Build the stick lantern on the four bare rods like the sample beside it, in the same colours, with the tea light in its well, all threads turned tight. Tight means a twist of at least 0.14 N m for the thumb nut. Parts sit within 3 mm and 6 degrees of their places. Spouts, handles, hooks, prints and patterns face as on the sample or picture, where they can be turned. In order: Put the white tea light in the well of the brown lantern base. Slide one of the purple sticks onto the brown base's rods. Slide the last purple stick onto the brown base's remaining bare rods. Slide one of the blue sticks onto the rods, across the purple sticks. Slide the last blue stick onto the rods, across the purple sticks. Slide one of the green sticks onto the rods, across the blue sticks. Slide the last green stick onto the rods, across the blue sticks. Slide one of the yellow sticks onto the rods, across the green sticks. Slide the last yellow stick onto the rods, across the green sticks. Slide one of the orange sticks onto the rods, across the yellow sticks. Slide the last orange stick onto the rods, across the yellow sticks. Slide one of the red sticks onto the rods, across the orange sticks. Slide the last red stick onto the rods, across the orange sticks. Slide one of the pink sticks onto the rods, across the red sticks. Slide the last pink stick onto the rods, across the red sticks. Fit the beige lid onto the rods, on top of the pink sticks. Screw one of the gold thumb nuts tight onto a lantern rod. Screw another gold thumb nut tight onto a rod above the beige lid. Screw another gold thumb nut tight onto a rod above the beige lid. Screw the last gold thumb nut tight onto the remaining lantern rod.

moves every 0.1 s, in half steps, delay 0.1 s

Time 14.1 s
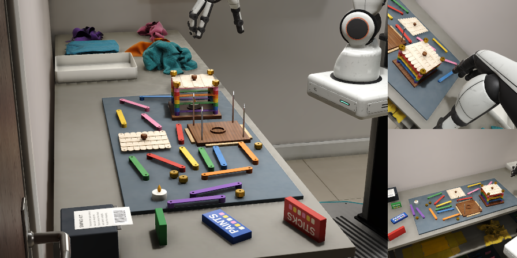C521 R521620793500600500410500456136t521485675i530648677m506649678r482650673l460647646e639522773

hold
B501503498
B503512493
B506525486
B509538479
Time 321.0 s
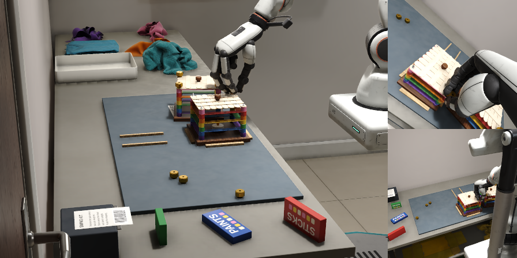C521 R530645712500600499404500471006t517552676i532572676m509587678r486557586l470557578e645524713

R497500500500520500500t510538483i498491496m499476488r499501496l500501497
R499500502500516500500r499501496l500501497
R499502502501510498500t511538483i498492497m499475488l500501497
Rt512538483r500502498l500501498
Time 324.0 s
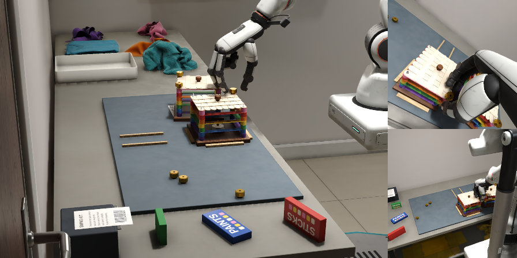C521 R530643712500600500402500478038t522537677i534596678m509596678r486557593l469556585e648524713

R498474499500450500500
R494482488498466499500
R490488470498482499500
R479492440498486499500
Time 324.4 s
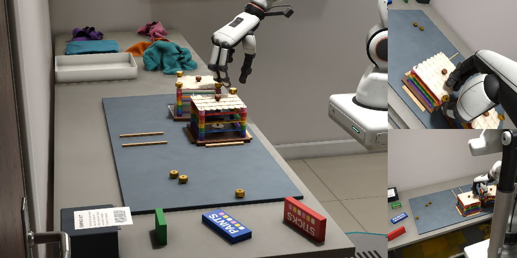C521 R529638711500600501414500449038t521537677i534596678m509596678r486557594l469556585e644524713

R469494413498482499500
R464502397500478500500
R461510387499474502500
R460516385497474500500
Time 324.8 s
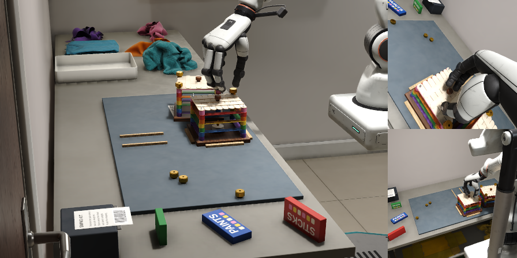C521 R523637694501600501422502438038t521537677i534596678m509596678r486557594l469556585e636524714

R461520387496474502500
R459526386496474502500
R461532387496476502500
R462538388496476502500
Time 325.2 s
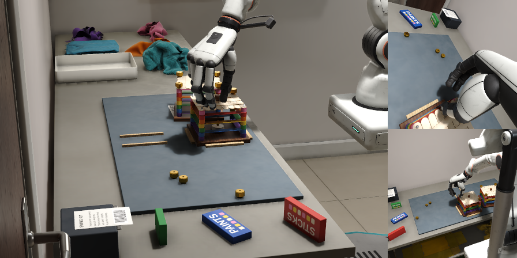C521 R514642670501600502436502423039t521537677i534596678m509596678r486557594l469556585e620526711

R462542388496476502500
R461542390496476502500
R462542393496476502500
R462542393496476502500
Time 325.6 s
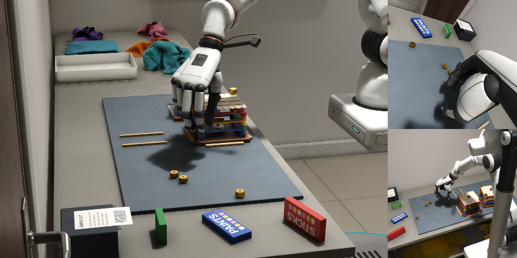C521 R505651646502600502451502413039t521537677i534596678m509596678r486557594l469556585e602534702

R463544394496476502500
R466542401495478504500
R470540412495482504500
R479532440496488502500
